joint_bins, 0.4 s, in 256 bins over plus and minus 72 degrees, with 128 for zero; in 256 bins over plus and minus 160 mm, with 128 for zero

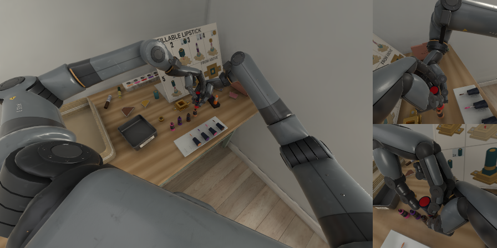R joints 61 13 -36 72 92 -86 16, 519 131 92, -74 20 -64, 45 86 -25, 5, tips 17 31 123, 25 60 124, 6 45 63, -14 43 57. L joints 39 79 -35 108 -78 51 -164, 516 132 145, -15 -42 -90, -92 40 -3, 20, tips 17 -29 123, 25 -65 124, 6 -67 124, -13 -40 59. Torso joints 546. Base. Head 22 54. Camera 118 27 491, 55 22 -81, 37 -93 0

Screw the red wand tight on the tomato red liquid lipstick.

106 142 125 171 100 153 179 0 128 128 128 128 128 128 128 128 128 128 128 128 135 137 127 149 84 130 208 72 128 129 128 128 127 128 128 128 128 128 128 132 128 128 128 128 128 128
